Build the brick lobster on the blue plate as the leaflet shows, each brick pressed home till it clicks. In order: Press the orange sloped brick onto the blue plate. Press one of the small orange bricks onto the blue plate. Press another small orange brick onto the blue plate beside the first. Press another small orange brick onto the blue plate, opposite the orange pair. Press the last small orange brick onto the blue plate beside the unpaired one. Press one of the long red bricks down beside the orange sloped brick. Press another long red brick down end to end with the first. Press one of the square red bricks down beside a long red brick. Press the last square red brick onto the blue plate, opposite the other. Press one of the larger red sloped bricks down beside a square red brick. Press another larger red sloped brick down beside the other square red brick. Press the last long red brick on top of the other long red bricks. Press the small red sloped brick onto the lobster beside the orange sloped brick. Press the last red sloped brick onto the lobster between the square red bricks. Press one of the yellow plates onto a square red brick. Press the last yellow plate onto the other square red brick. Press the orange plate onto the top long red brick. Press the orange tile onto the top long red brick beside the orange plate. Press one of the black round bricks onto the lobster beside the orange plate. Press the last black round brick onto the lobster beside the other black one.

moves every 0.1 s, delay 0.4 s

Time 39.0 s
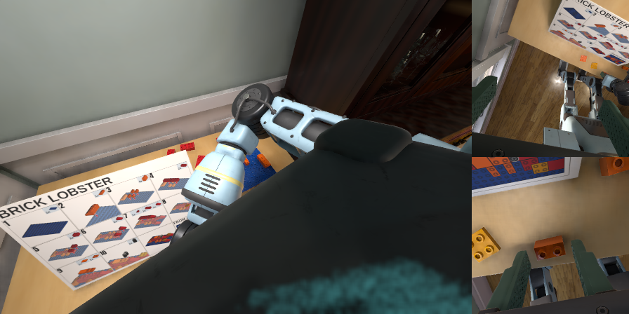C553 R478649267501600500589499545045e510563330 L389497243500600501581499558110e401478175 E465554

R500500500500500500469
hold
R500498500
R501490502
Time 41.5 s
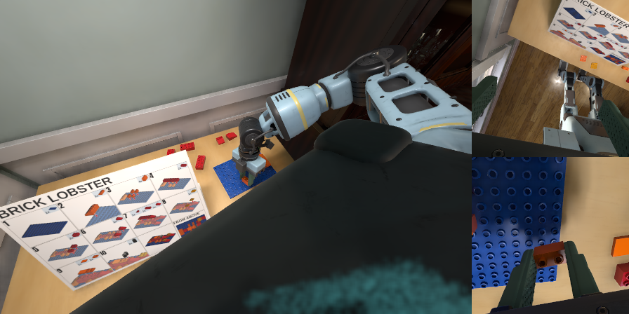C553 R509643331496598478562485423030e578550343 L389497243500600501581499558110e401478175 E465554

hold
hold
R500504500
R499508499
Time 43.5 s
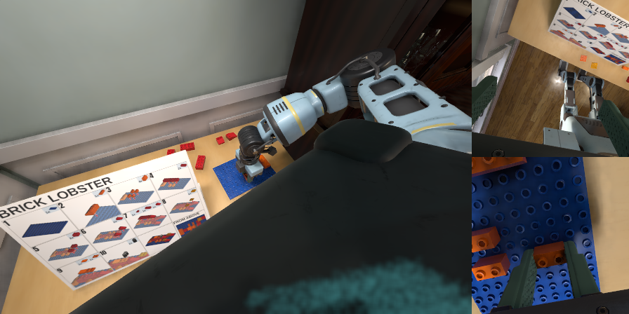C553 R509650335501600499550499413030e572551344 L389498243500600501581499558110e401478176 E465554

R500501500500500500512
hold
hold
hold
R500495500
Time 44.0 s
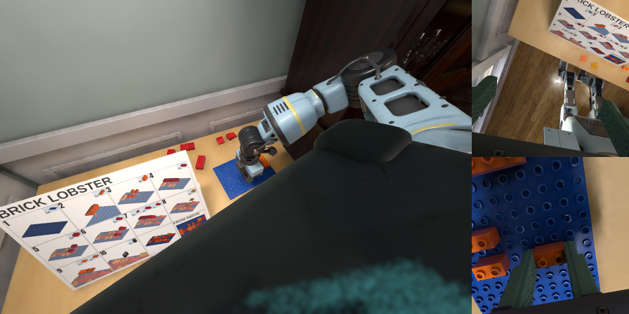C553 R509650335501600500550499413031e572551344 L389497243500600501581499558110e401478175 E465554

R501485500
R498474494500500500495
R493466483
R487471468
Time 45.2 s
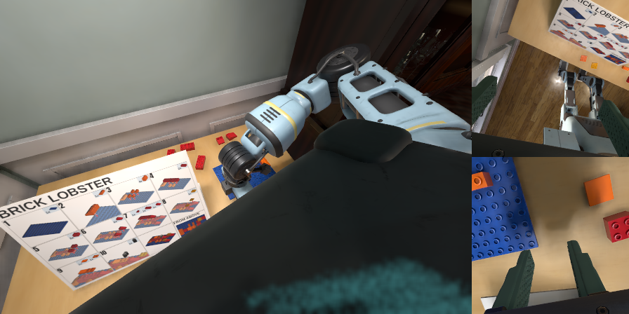C553 R496639304501600500550499413037e552552346 L389498243500600501581499558110e401478176 E465554

R497508499
hold
hold
hold
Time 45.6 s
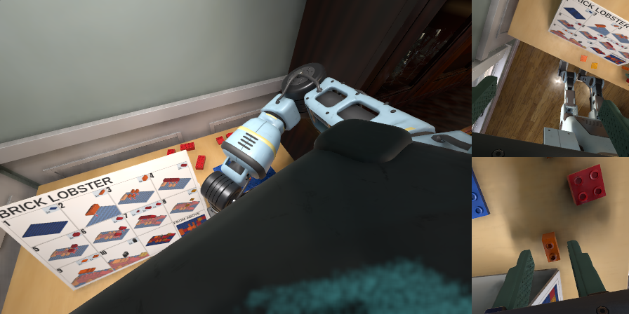C553 R490645292501600500550499413037e539559343 L389497243500600501581499558110e401478176 E465554

R502506501500498500492
R502512501
R502514500
R500513500500499500500
R500508500
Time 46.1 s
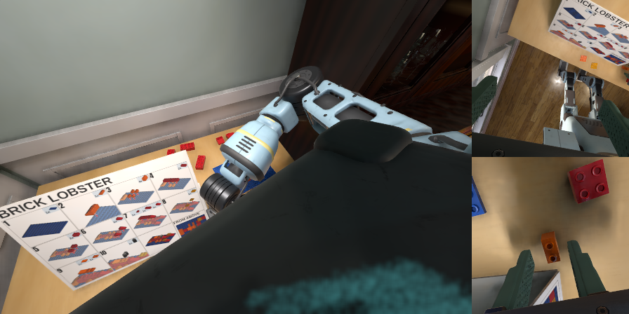C553 R489646292501600500550499413037e538560343 L389497243500600501581499558110e401478175 E465554

R500503500500500500471
hold
hold
hold
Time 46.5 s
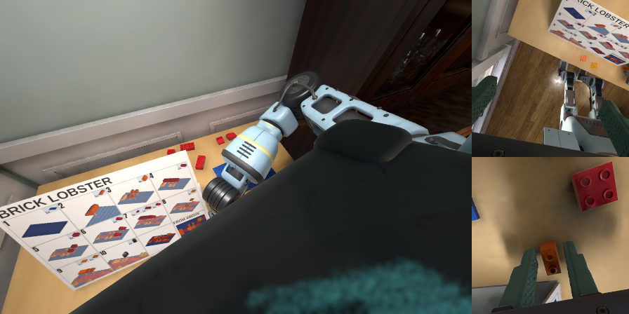C553 R490651292501600500552499414029e538563342 L389497243500600501581499558110e401478175 E465554

R500498500
R500490500
R500479500500501500500
R500466500499503500500e503478505
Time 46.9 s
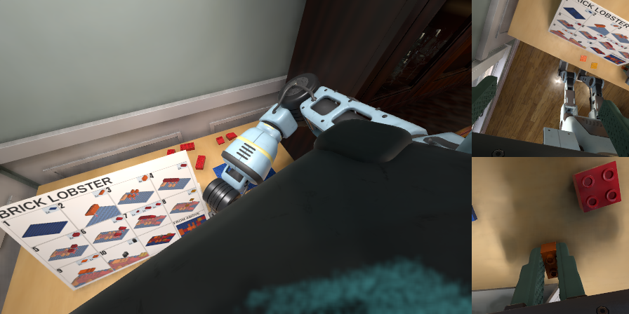C553 R490652292501600500552499414014e538564342 L389497243500600501581499558110e401478175 E465554

R500455500499505500500e505472506
R500451499499508500500e507471506
R501452499498511500500e508473504
R500453499498512500500e509473504
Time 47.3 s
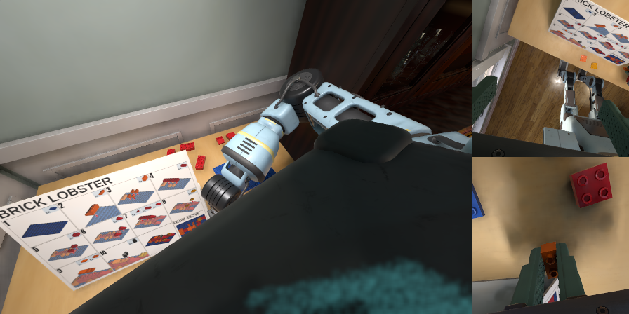C553 R490646292501600499551499414014e539561343 L389497243500600501581499558110e401478175 E465554

R500452500498513500500e509474502
R500451499498514501500e510473501
R500452499498514501500e510473500
R500452499498514501500e510472499
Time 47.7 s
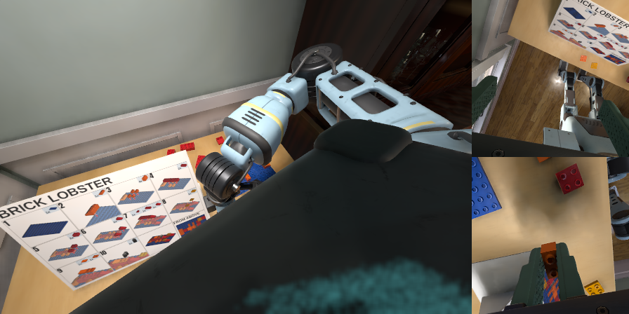C553 R490622292500600497536497407014e543546345 L389498243500600501581499558110e401478175 E465554

R500453500498513501500e511473498
R502452503498514501500e514473496
R505454508498514501500
R515465522498515501500
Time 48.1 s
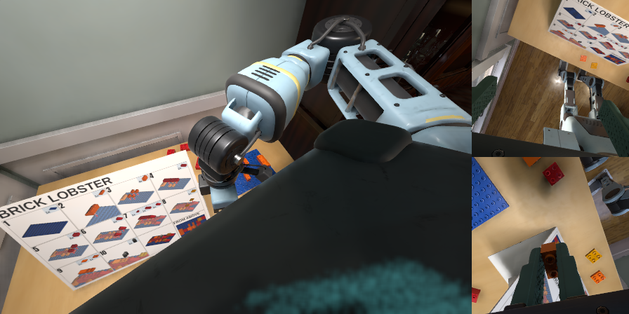C553 R489601292497600495516495401014e548534346 L389497243500600501581499558110e401478175 E465554

R525478537498516501500
R531489547498517502500
R534497551499518502500
R535500553499518502500e562512480
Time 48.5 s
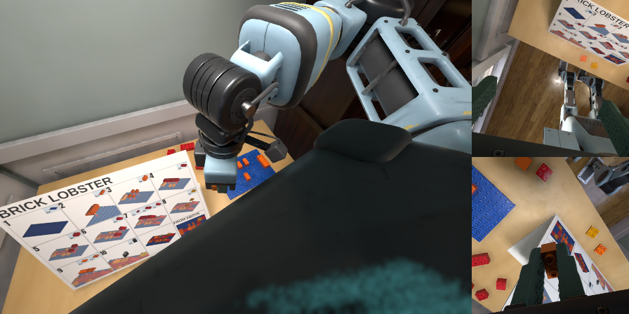C553 R491583295494600493497493400014e554526345 L389498243500600501581499558110e401478176 E465554

R534501553499517502500
R531507548499517502500
R528517543500516501500
R518528529500514501500
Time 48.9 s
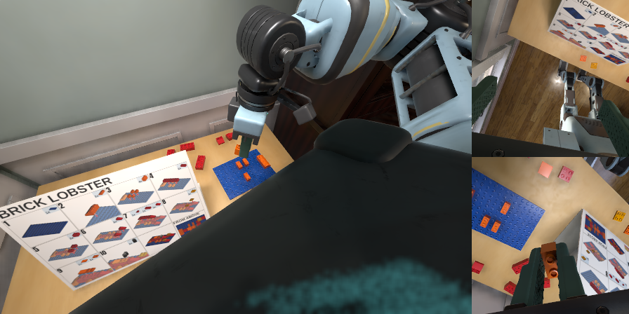C553 R504579315489599492471489405014e581529341 L389498243500600501581499558110e401478175 E465554

R508536514500513501500
R501538505500511502500
R499538502500511502500
R499538501500511502500
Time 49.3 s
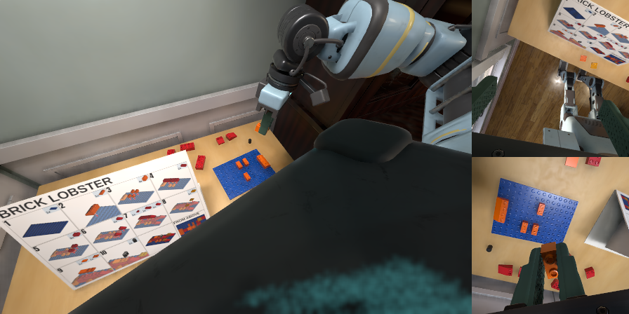C553 R517584335485599494449487415014e601536332 L389498243500600501581499558110e401478175 E465554

R499537501500510502500
R499537500500510502500
R499537501500511502500
R499537501500511502500e495505503
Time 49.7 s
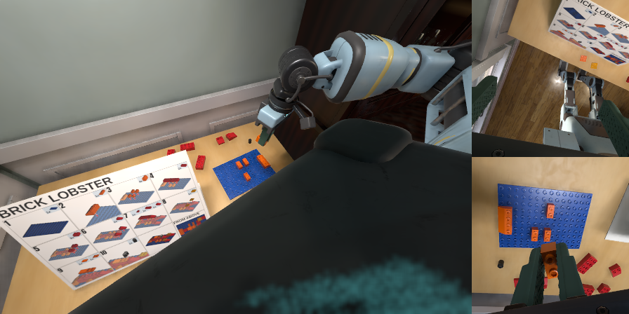C553 R518600337482598496435485425014e605541330 L389498243500600501581499558110e401478176 E465554

R499537501501510501500e495506504
R499536501501509501500e494510504
R500537500500508502500e494512503
R500538501500507501500e492511505
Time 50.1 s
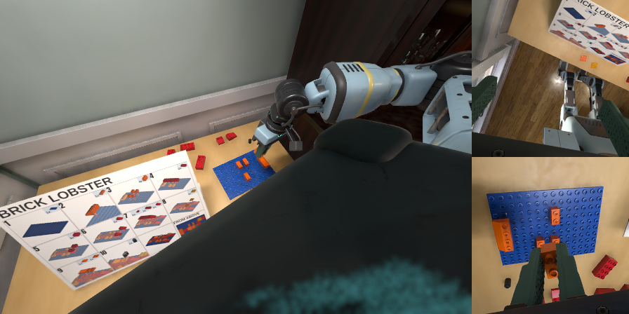C553 R518617337479598499425483437014e605545330 L389498243500600501581499558110e401478176 E465554

R500536501500505501500
R499531500
R500525500
R500514500
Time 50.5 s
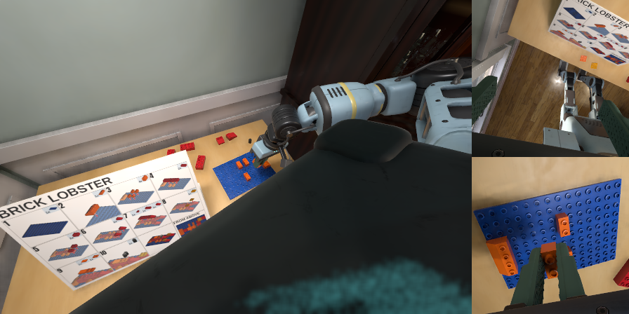C553 R518633337477597502417482447014e602549331 L389498243500600501581499558110e401478175 E465554

hold
hold
hold
R500504500501501500500
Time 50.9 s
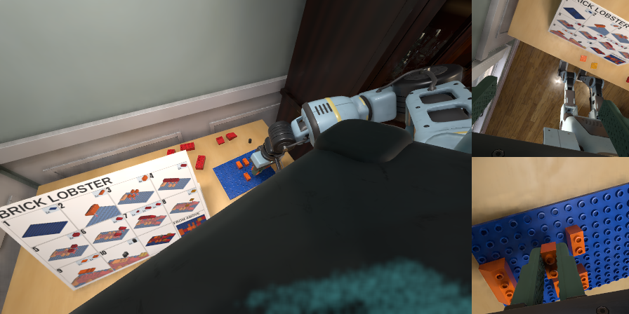C553 R518646337477597503416482449014e598554333 L389497243500600501581499558110e401478175 E465554

R500509500501502500500
R500510500
R500508500
R499504499
R497501498500501500500
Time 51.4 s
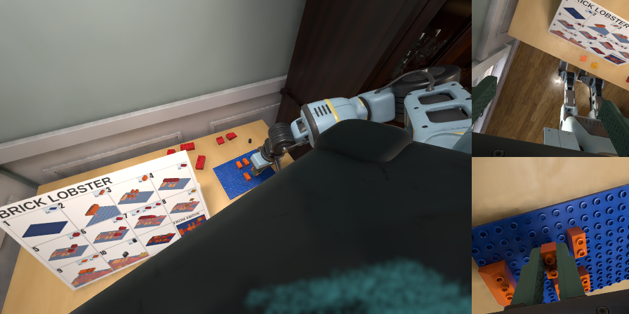C553 R518646337477597504415482450014e598554333 L389497243500600501581499558110e401478176 E465554

R496499500
R497500503500500499500
R498501504499500493500
R498504502497500487500
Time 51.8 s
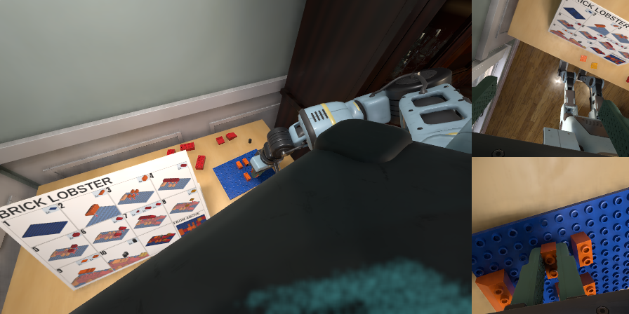C553 R518650337477597504415482451014e596556334 L389497243500600501581499558110e401478175 E465554

R498508500496500484500e467502515
R499511500495500484500
R500511500496500490500
R500509499499500497500
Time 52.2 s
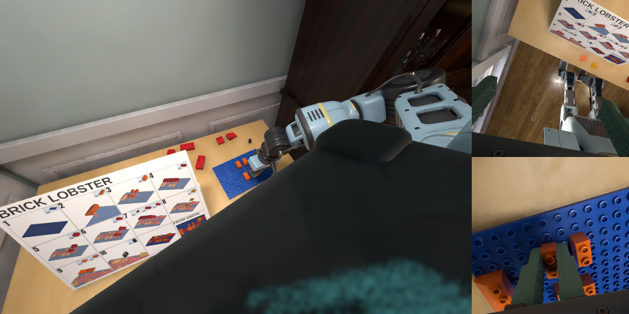C553 R517650338481598504414485451014e593556336 L389497243500600501581499558110e401478176 E465554

R501506499500500500500
R501502499
R501501499501500500500
hold
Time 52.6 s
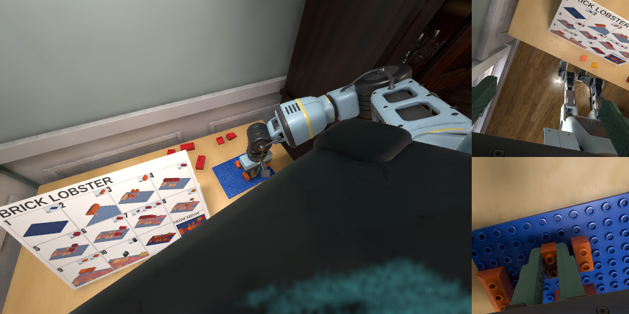C553 R516651339502600499413501452014e582557341 L389498243500600501581499558110e401478176 E465554

hold
hold
R501501500500500500510
R501501500500500500509
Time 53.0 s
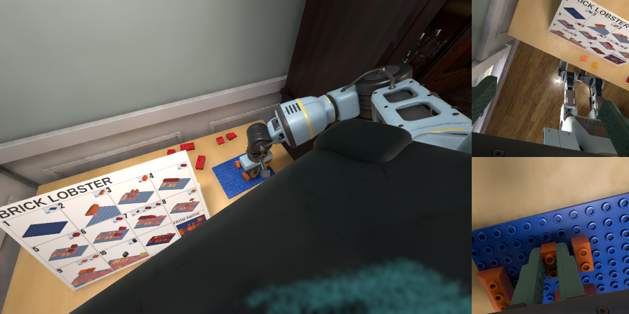C553 R516651338502600499412501452014e582557340 L389498243500600501581499558110e401478175 E465554

hold
hold
R500498500
R500489500
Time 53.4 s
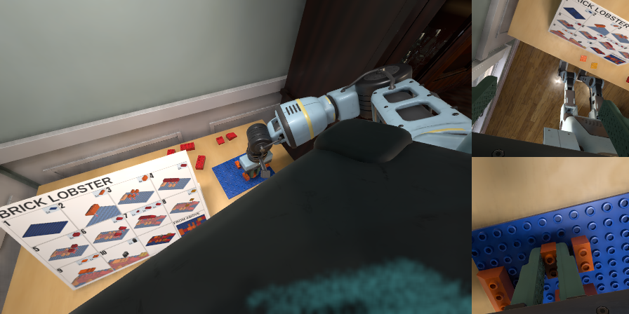C553 R516651338502600500412501452020e582557340 L389498243500600501581499558110e401478175 E465554

R496480501500501500530
R478481506499506499500
R458489512499511498500
R444497516500515499500e445504513
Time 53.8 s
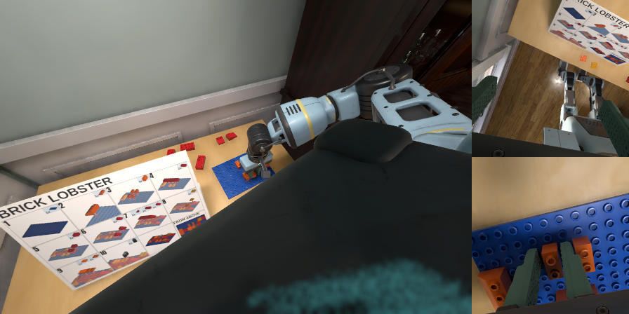C553 R516651338502600500412501452023e582557340 L389498243500600501581499558110e401478175 E465554

R438501517500518500500e440505509
R436501518501519500500
R437500517501519501500
R438502516501519501500
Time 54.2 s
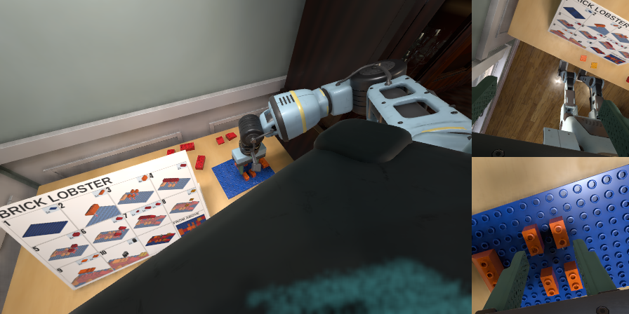C553 R507644341503600499409502459053e575556343 L389497243500600501581499558110e401478176 E465554

R442501517501518501500
R457504512501513501500
R474507507501508501500
R489505504501504501500
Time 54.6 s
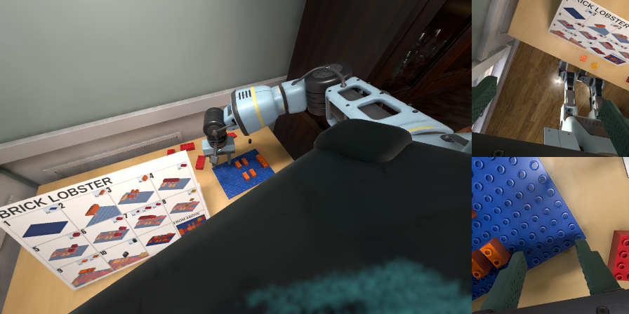C553 R480644348503600499401503486053e549559345 L389498243500600501581499558110e401478176 E465554

hold
hold
hold
hold
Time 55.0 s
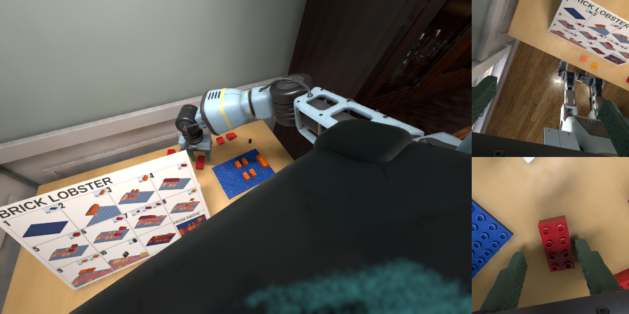C553 R461646353502600499400502506053e530563340 L389498243500600501581499558110e401478176 E465554

hold
R500507501500499500492
R499513501
R499516501500499500500
R500513501
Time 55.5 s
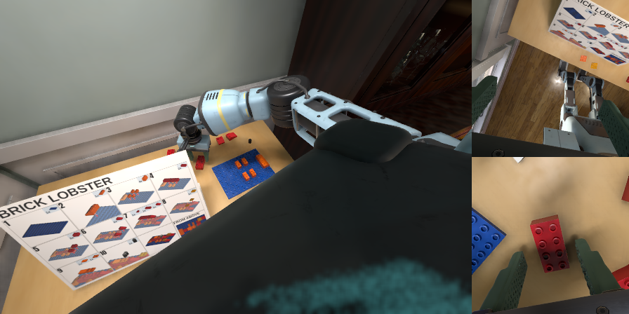C553 R460646354501600500400501508053e529563340 L389498243500600501581499558110e401478176 E465554

R501508500
R500503499500500500460
R500501500500500500460
R500500500500500500469
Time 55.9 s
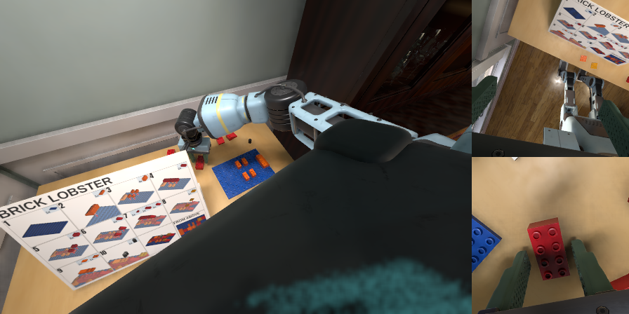C553 R459651354501600500400501506045e528566339 L389498243500600501581499558110e401478175 E465554

hold
R500499500
R502490500500501500500
R508481500500504500500
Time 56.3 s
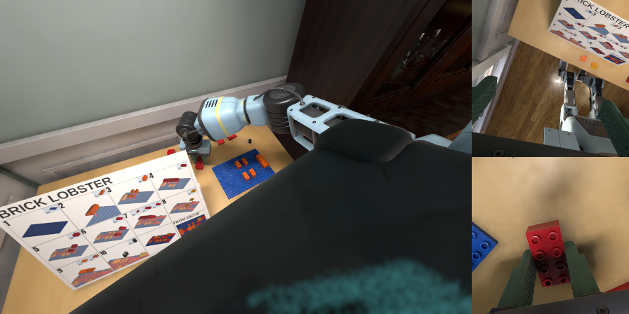C553 R459653354501600500400501506030e528567338 L389498243500600501581499558110e401478176 E465554

R527480498501514499500
R546483496501524498500
R558488495501530497500e552485512
R562491495501533496500e553486508
R564492494500534496500
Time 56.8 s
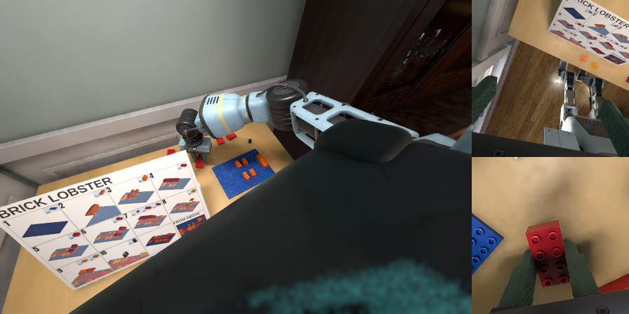C553 R461649354501600500400501509030e530564340 L389498243500600501581499558110e401478175 E465554

R562492494499533496500
R562492494499532496500
R557495494499529496500
R541504496499519497500
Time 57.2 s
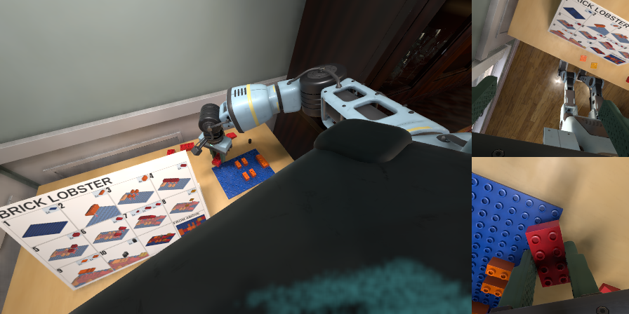C553 R484643352505600502413504549030e552558345 L389498243500600501581499558110e401478175 E465554

R522512498499508499500
R508510500500502499500
hold
R500500500
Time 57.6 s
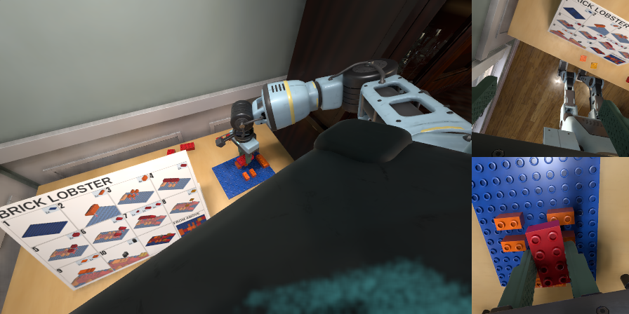C553 R512639349511599497448508585030e578555342 L389497243500600501581499558110e401478175 E465554

hold
R500501500
R500507500
R501512501499500501500
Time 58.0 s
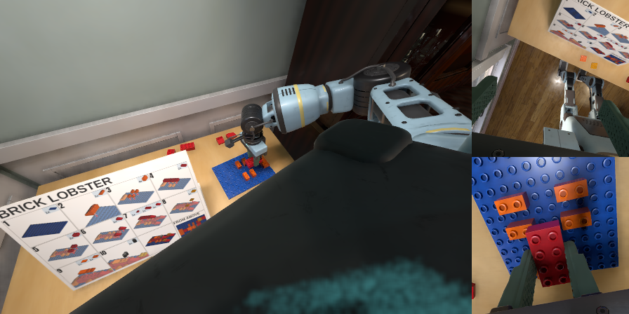C553 R516642349512599496451509587030e579556341 L389497243500600501581499558110e401478175 E465554

R500510502
R498504503e497499501
R499504502503499501500e500499500
R500505501506499503500e505500498
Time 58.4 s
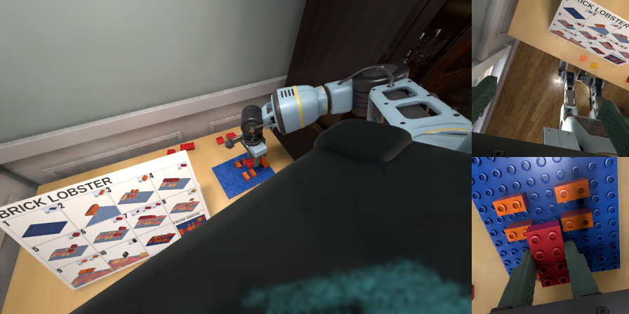C553 R516644349512599496451509587030e579556341 L389497243500600501581499558110e401478175 E465554

R502508500506500503500e506501498
R503508501504500502500
R502505501
R501502501
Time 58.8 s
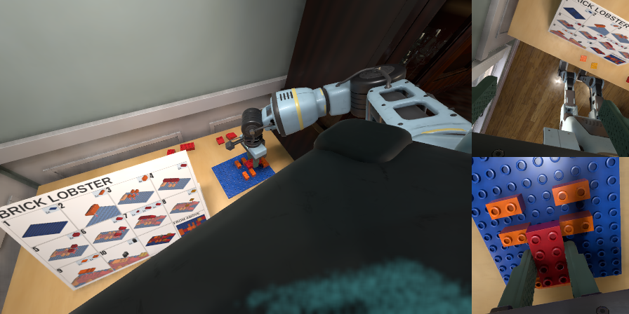C553 R516647350510600498450506587030e578557341 L389498243500600501581499558110e401478175 E465554

R501503501499500501500
R501504501498500503500
R501510501498500504500
R501515500498500504500
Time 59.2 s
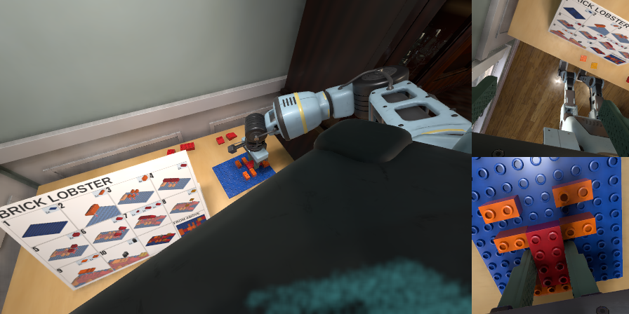C553 R517650350507600503450501587030e580558341 L389497243500600501581499558110e401478175 E465554

R501515500
R501512500
R501507500
R501502500
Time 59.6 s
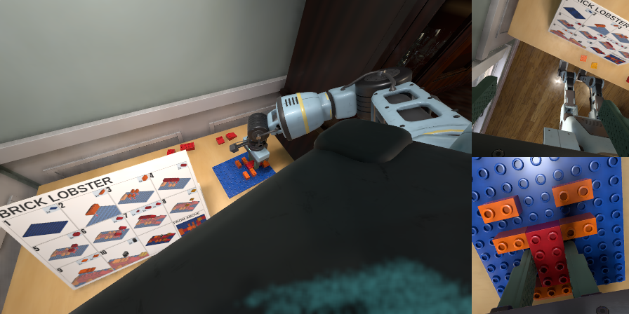C553 R517651351501600500450501587030e582558341 L389498243500600501581499558110e401478176 E465554

R501501500
hold
hold
hold
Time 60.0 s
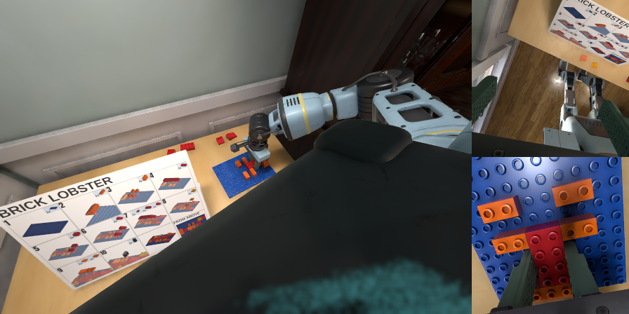C553 R517651350501600500450501587030e583558340 L389498243500600501581499558110e401478176 E465554

R500501500500500500512
hold
hold
hold
